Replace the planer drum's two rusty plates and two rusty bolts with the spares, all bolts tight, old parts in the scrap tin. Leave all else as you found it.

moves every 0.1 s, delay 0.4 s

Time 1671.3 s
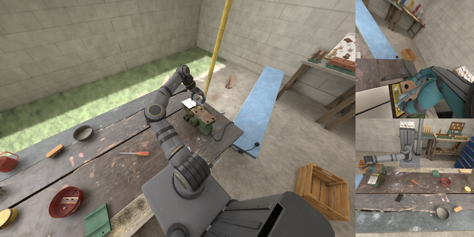C551 R532636399499600501590501456052t513507604i520571605m505572605e478598335 E462552

R497489498500416499500e463454447
R498489497500414498500
R499490496500414498500
R499492496500414498500
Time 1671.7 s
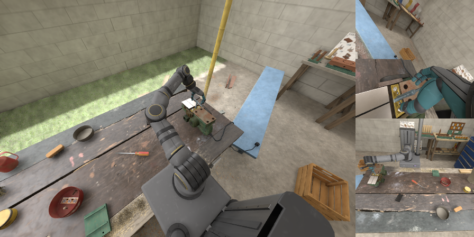C551 R532635399499600500595501470052t513507604i520571605m505572605e474597332 E462552

R500495496501415499500e586403466
R500497497501415499500e601424477
R500495498503415499500
R499492499504414500500e574482511
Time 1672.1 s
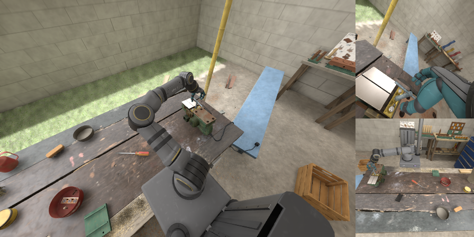C551 R531632399498600499584502554052t513507604i520571605m505572605e467580318 E462552

R500490500504413501500e554505529
R501493500503413502500e541522544
R502496500502413502500e538535552
R503499499501415503500e538543553
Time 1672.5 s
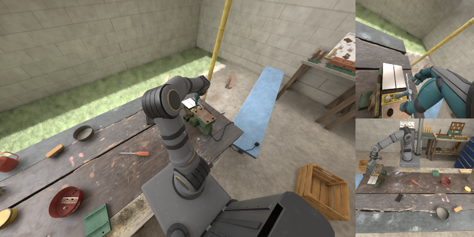C551 R530633397499600496512504599052t513507604i520571605m505572605e493555311 E462552

R503504497500433503500
R502509497499458503500
R501514497499480502500
R500517499
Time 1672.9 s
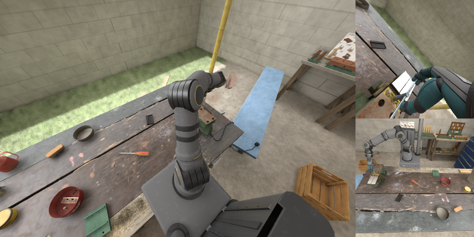C551 R530630397502600499430502571052t513507604i520571605m505572605e507558321 E462552

R500515500
R500510500
hold
hold
